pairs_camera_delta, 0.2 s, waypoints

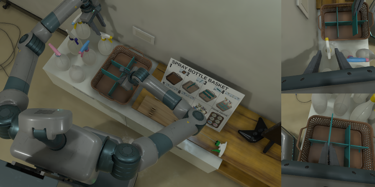R -114 -74 1724, -45 4 89, 52 -80 30, 3. L -222 -361 1687, 27 45 85, -42 85 -32, 51. Base. Camera 1687, 1 -34 -94

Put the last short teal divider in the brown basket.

R: position x=-1 y=+8 z=+21 rotation rx=+0.0 ry=+0.0 rz=+0.1 grip=-3 | L: position x=+0 y=+0 z=+0
